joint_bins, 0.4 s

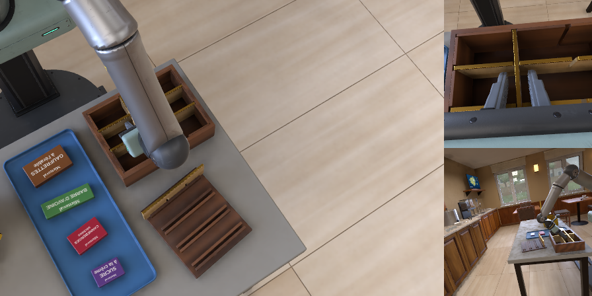R joints -29 55 -14 93 22 77 1, 417 178 51, -67 -1 -74, -2 100 0, 27. Torso joints 536. Camera 901 31 1148, -28 23 -93, 54 84 5

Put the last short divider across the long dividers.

128 117 126 130 127 136 133 64 128
